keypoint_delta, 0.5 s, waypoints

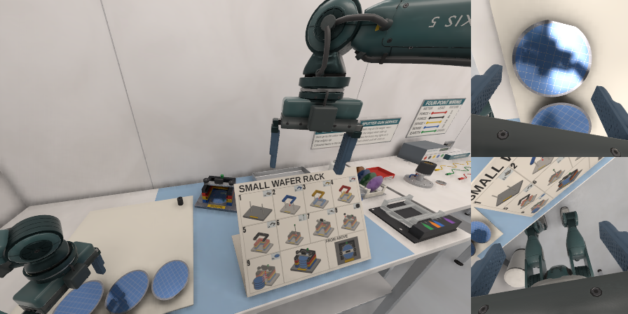R 136 146 271, 0 100 0, 98 0 -21, 110. L -374 462 193, -7 100 1, 11 0 99, 105. Base. Camera 522, 0 44 90, 100 0 0

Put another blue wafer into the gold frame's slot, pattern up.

R500500500 L499531500501500500500500500 B500500500
